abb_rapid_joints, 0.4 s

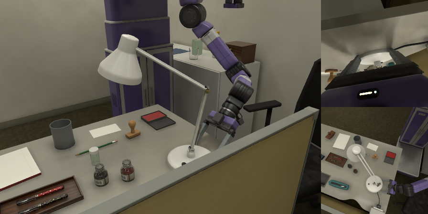R joints -33 42 80 94 -69 -59 38, 794 -336 19, 7 -74 -67, 100 9 0, 101. Torso joints 378. Camera 1369 -900 553, -77 49 -41, 55 83 -3
MoveAbsJ [-32.8,41.7,80.1,93.7,-69.1,-59.2,38.1], vmax, fine, tool0;
g_MoveTo 100.6;
Set_torso [378.5];

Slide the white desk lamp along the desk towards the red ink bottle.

MoveAbsJ [-22.2,45.7,77.5,85.4,-75.9,-58.0,44.1], vmax, fine, tool0;
g_MoveTo 100.0;
Set_torso [377.4];
